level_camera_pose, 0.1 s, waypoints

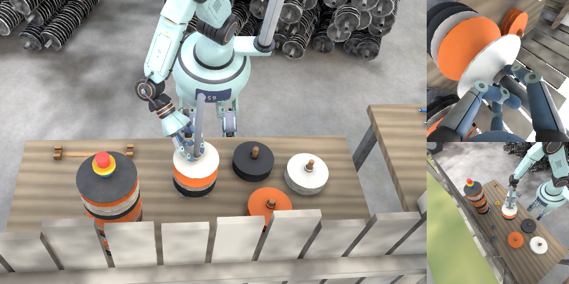R 15 1138 794, 57 61 -55, 42 -79 -44, 34, tips 0 28 102, 21 8 149, -22 9 149. Base. Camera 1335, 6 80 59, 100 -7 0
R504785448557561445542421456034t500500500i500500500m500500500 B500500500

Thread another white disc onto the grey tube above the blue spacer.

R504787449557562446544421456019t500500499i489499497m510497496
